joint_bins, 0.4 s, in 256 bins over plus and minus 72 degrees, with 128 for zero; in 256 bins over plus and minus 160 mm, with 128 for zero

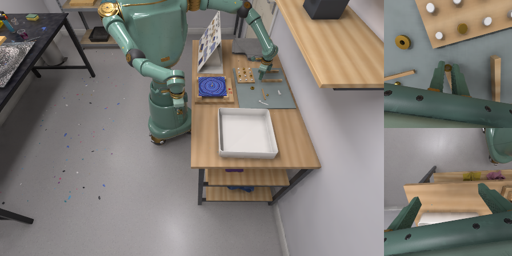R joints 75 -6 -36 38 78 -128 -5, 613 -81 1014, 0 0 -100, -97 23 0, 110. L joints 75 67 -105 60 120 -67 47, 420 589 851, -1 0 -100, -61 79 1, 14. Torso joints 389. Base. Camera 1249 -270 1797, -54 22 -82, 39 92 -2

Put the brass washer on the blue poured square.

128 128 128 128 128 128 128 255 142 138 122 167 112 122 136 24 128 128 128 128
